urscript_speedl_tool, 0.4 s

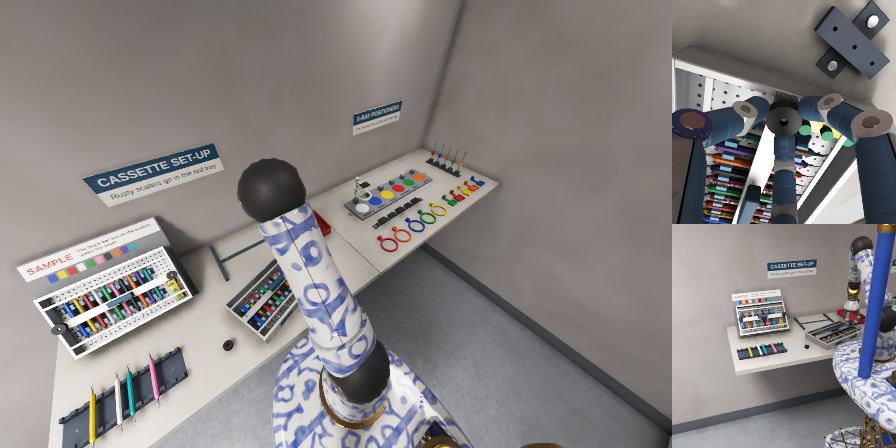R -127 671 507, 0 100 1, 70 1 -71, 25, tips 0 -21 147, 18 10 147, -16 10 148. Base. Camera 733, 0 71 71, 100 0 0

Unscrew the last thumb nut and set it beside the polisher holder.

speedl(in_tool([0.001, 0.001, -0.001, 0.00, 0.00, -0.51]), a=5)
rq_move(244)
set_thumb([0.000, 0.040, -0.020])
set_index([-0.043, -0.024, -0.028])
set_middle([0.045, -0.026, -0.030])
set_base([0.000, 0.000, 0.000])
